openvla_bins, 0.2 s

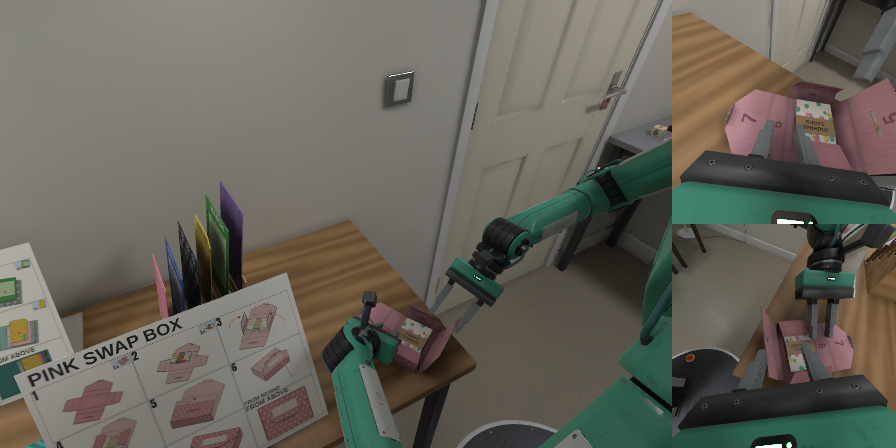R 236 199 846, -57 81 8, -78 -57 26, 51. L 115 243 895, 46 7 89, 83 34 -45, 30. Base. Camera 781, -1 -78 -62

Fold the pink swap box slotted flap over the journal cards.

122 124 132 120 142 128 117 128 128 128 128 128 128 69 128 128 128
